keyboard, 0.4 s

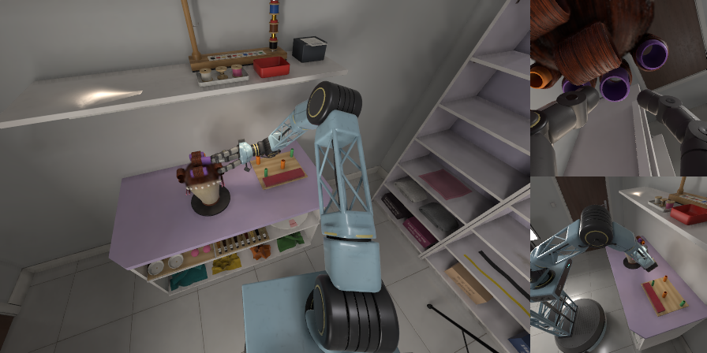R -233 640 688, -95 0 -31, 27 -48 -83, 40, tips 0 -33 176, 30 121 160, 0 30 178, -30 121 160. Base. Camera 938, 0 74 67, 100 0 0

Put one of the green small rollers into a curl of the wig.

> d5 r4 s10 index 0 2 -1 ring 0 0 -1
